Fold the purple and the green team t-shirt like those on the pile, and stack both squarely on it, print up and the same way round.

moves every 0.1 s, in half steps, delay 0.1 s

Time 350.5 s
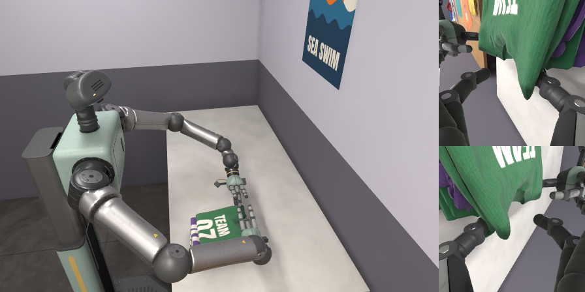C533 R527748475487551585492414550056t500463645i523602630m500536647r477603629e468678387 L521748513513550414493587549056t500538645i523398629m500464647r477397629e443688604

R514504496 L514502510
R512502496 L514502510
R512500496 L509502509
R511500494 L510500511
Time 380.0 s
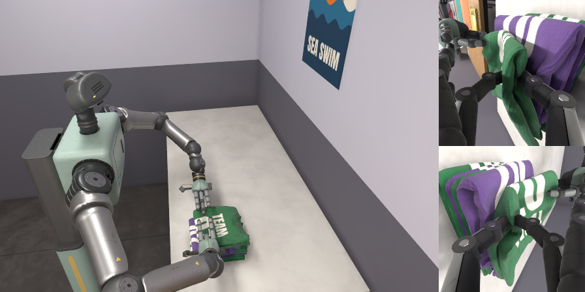C533 R486751465487550585493414550003t500488646i523584643m500509648r477588640e441676361 L481748505513550414493587550006t500515644i523422645m500490646r477415642e420695620

R486498500 L493500507
R486498500 L493500507
R488496498 L495500505
R488498498 L495502505
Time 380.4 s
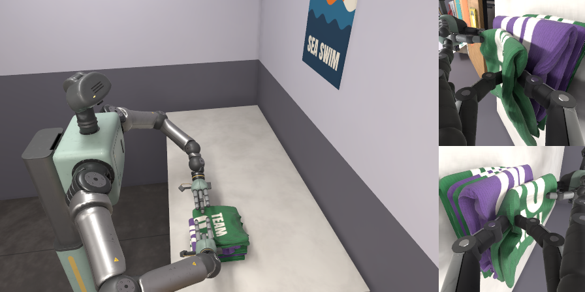C533 R483751465487550585492414550003t500488646i523584643m500509648r477588640e439675360 L480749506513550414493587550006t500515644i523422645m500490646r477415642e419694621

R486498498 L495502505
R486498500 L495502507
R486498500 L493502505
R486500500 L493502505
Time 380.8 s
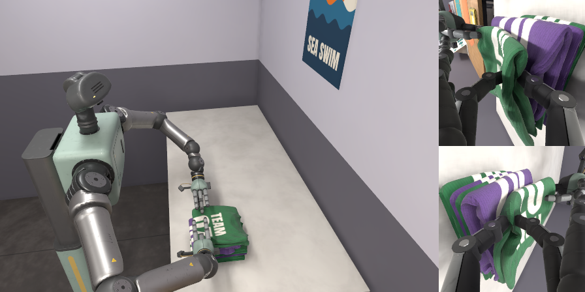C533 R481750464487550585493414550003t500488646i523584643m500509648r477588640e438675359 L479749507513550414493587549006t500515644i523422645m500490646r477415642e418694622

R486500498 L494504503
R488502498 L494504503
R490504500 L494506503
R488504500 L494506503
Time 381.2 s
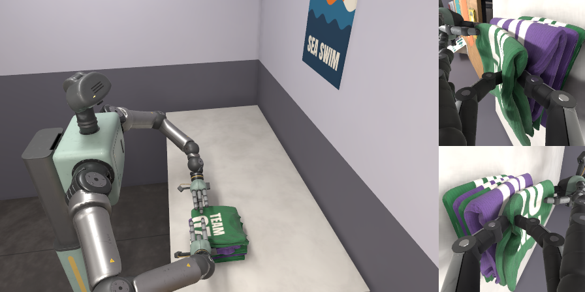C533 R478751464487550585493414550003t500488646i523584643m500509648r477588640e436674359 L478750508513550414493587549006t500515644i523422645m500490646r477415642e417694622

R488504500 L496506503
R488504500 L496504503
R490504502 L494504501
R492504501 L496504501
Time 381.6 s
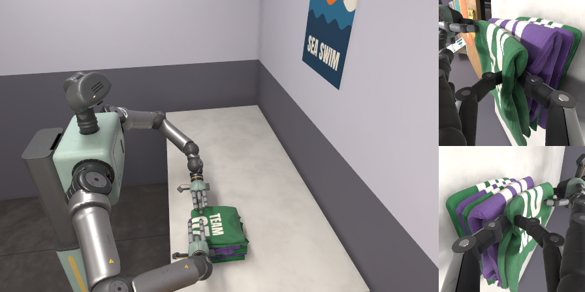C533 R476752464487550585493414550003t500488646i523584643m500509648r477588640e435674358 L478752508513550414493587549006t500515644i523422645m500490646r477415642e417695622

R494502501 L496504501
R496500501
hold
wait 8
R496500499 L498500500
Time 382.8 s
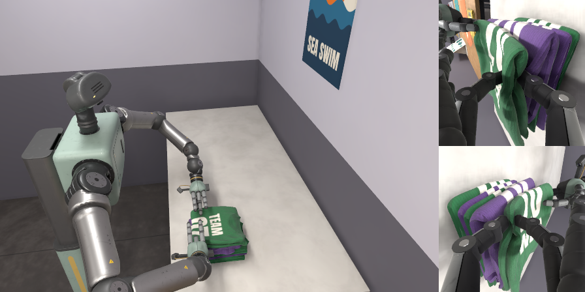C533 R476753464487550585493414550003t500488646i523584643m500509648r477588640e435675358 L477753508513550414493587549006t500515644i523422645m500490646r477415642e417695622

R496502499 L498502500
R498504498 L498504498e506498499
R498506498i500507495m500482492 L498504498e506498499
R496502501t500504497m500492495r500504497 Lt500498499i500494497m500503498r500496497e504500497
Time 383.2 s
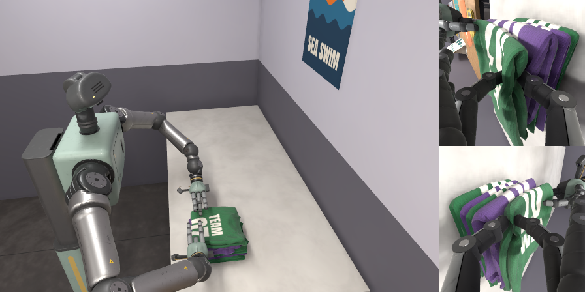C533 R476754463487550585492414550003t500488646i523584643m500509648r477588640e435675358 L477754508513550414493587549006t500515644i523422645m500490646r477415642e417695622

R496496503t500490499i500514490m500509498r500508494 L498498500t500510500i500483490m500489500r500488492
R498494502t500480499i500519486m500521499 L498494498t500518500i500482489m500479501r500488491
R498494502t500478499m500524499r500514489 L498494498t500519500m500478501r500490492
R498494502 Li500488491
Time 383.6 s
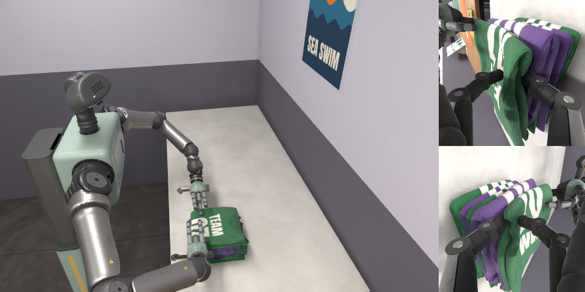C533 R475754464487550585493414550024t500478645i523595636m500520647r477593637e435675358 L477753508513550414493587549028t500524645i523408637m500478646r477405635e417695622

R498494502t500492500m500508500 L498494498t500507500i500491493m500493500r500495496
R498494502t500497500r500504496 L498494498t500502500m500499500
R496494503r500502498 L500494498
R496494503r500502498 L500494498r500496496
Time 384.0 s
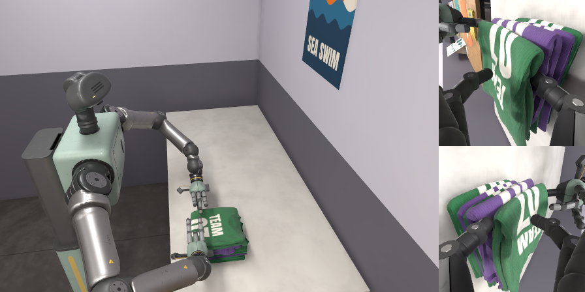C533 R475753464487550585493414550048t500467645i523602630m500532647r477601631e435675358 L477753507513550414493587550048t500534645i523397629m500468647r477402633e417695622

R498494502r500502498 L498494498r500496496
R498494502r500503497 L498494498
Rr500503497 L498494500
R498496502 L498494500
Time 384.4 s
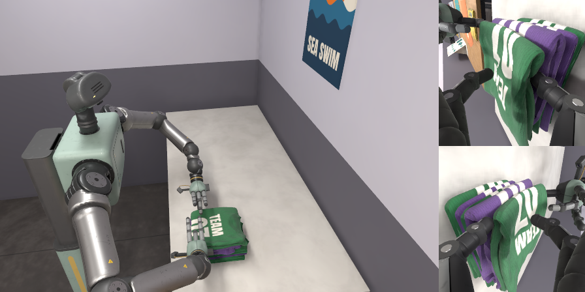C533 R475752465487550585492414550048t500467645i523602630m500532647r477600632e435674358 L478752507513550414493587549047t500534645i523397629m500468647r477402633e418695622

R499494504 L500494498
R497494505 L500494498
R496494503
R498496498 L498496502
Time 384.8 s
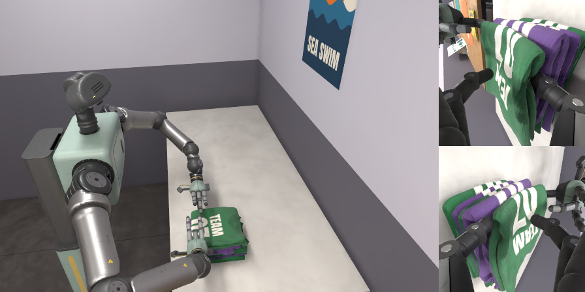C533 R475751465487550585493414550048t500467645i523602630m500532647r477600632e435674358 L478751506513550414493587549047t500534645i523397629m500468647r477402633e418695622

R497498496 L497498505
R497498494 L497500509
R497498490 L496500511
R498500486 L496498513
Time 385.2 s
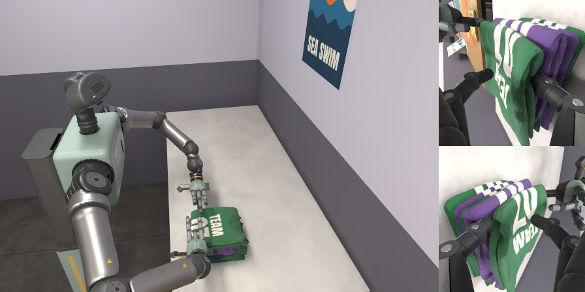C533 R475751464487550585493414550048t500467645i523602630m500532647r477600632e434674358 L478751507513550414493587550047t500534645i523397629m500468647r477402633e418694622

R498500484 L494498515
R496500484 L495500517
R498500484 L496500517
R498500484 L496500517
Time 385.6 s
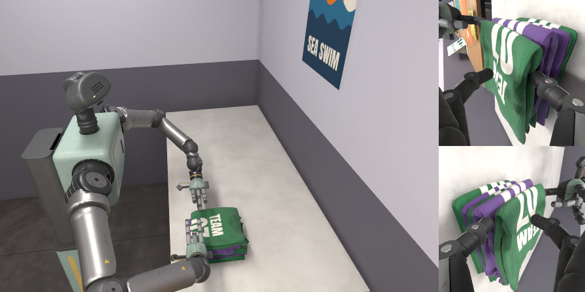C533 R475751460487550585492414550048t500467645i523602630m500532647r477600632e433673357 L477751511513550414493587549047t500534645i523397629m500468647r477402633e416693624

R498498484 L496500517
R498498484 L495500517
R498498484 L495500517
R498500488 L496500515
